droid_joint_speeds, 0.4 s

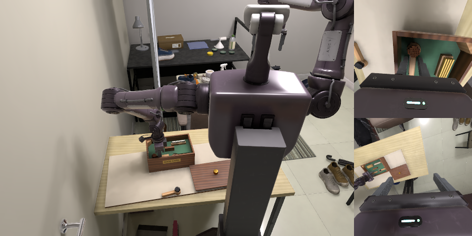R joints 159 8 -139 83 -77 70 141, 476 -121 1457, 0 0 -100, 0 -100 0, 110. L joints 43 81 -90 105 -46 -18 -148, 297 401 895, 0 0 -100, 97 26 0, 27. Torso joints 920. Base. Camera -655 174 1878, 80 10 -60, 10 -99 -3

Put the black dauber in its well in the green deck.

[0.00, 0.00, 0.00, 0.00, 0.00, 0.00, 0.00, 0.00, 0.08, 0.24, 0.10, 0.32, -0.20, 0.00, 0.11, 0.76, 0.000, 0.000, 0.000, 0.000]
